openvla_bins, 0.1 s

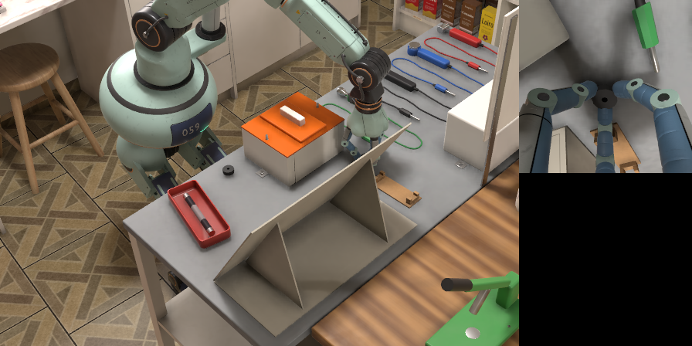R 255 -39 1800, 7 74 67, 97 10 -21, 21, tips 0 -19 146, 16 8 146, -16 9 146. Base. Camera 1218, -7 -74 -67

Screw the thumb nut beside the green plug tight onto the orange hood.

127 121 122 128 124 124 10 128 128 128 128 128 128 128 128 128 128 128 128
